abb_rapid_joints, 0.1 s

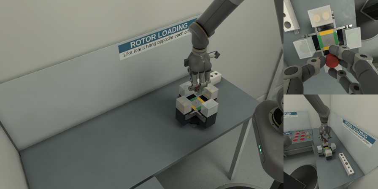R joints 47 21 0 123 -11 42 -173, 362 -316 238, 0 0 -100, -44 90 0, 28, tips 0 -23 175, 30 4 176, 0 28 179, -30 5 176. Torso joints 857. Base. Camera 412 621 980, 17 -74 -65, -98 -17 -6
MoveAbsJ [46.8,20.8,0.5,123.3,-11.2,41.6,-172.5], vmax, fine, tool0;
g_MoveTo 27.6;
Set_thumb [0.0,-22.9,174.9];
Set_index [30.3,4.0,176.3];
Set_middle [0.0,28.0,178.6];
Set_ring [-30.3,5.2,176.1];
Set_torso [857.0];
Set_base [0.0,0.0,0.0];

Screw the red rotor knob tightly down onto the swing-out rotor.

MoveAbsJ [57.5,25.0,9.8,122.9,-17.7,37.8,-169.4], vmax, fine, tool0;
g_MoveTo 13.1;
Set_thumb [0.0,-17.2,172.8];
Set_index [30.3,4.4,176.2];
Set_middle [0.0,17.1,175.6];
Set_ring [-30.3,4.9,175.9];
